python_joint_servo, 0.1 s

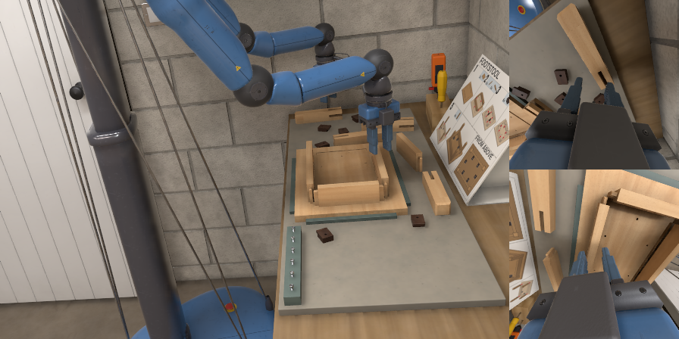R joints -11 24 70 0 -94 88, 573 -119 142, 0 0 -100, -97 -23 0, 30. L joints 23 27 60 0 -87 109, 552 417 110, 0 0 -100, 74 67 0, 44. Torso joints 831. Base. Camera 196 -1365 753, 3 90 -44, 99 -10 -13
right.servo_j([-0.194, 0.423, 1.218, -0.003, -1.644, 1.533])
right.gripper.move(0.030)
left.servo_j([0.402, 0.472, 1.039, 0.001, -1.510, 1.906])
left.gripper.move(0.044)
torso.move(0.831)
base.move(0.000, 0.000, 0.000)

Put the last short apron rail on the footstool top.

right.servo_j([-0.195, 0.426, 1.222, -0.003, -1.651, 1.656])
left.servo_j([0.402, 0.472, 1.038, 0.000, -1.508, 1.903])
